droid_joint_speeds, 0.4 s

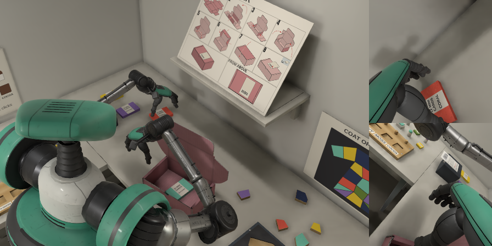R joints 58 21 -53 118 65 -85 -5, 374 72 936, 0 0 -100, 14 99 0, 78, tips 15 0 124, 21 93 125, 4 93 125, -13 94 121, -27 93 108. L joints 62 24 -34 61 47 -65 -8, 698 209 847, -1 0 -100, -93 37 1, 96, tips 15 12 123, 21 -104 125, 4 -106 126, -12 -107 121, -28 -102 103. Torso joints 222. Base. Camera -324 -609 1972, 60 42 -68, 58 -82 0

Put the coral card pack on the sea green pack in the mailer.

[0.00, 0.00, 0.00, 0.01, 0.00, 0.00, 0.00, 0.18, 0.000, 0.000, 0.000, 0.000, 0.000, 0.000, 0.000, 0.000, 0.000, 0.000, 0.000, 0.000, 0.000, 0.000, 0.000, 0.00, 0.00, 0.00, 0.01, 0.00, 0.00, 0.01, 0.00, 0.000, 0.000, 0.000, 0.000, 0.000, 0.000, 0.000, 0.000, 0.000, 0.000, 0.000, 0.000, 0.000, 0.000, 0.000, 0.000, 0.000, 0.002, 0.002]
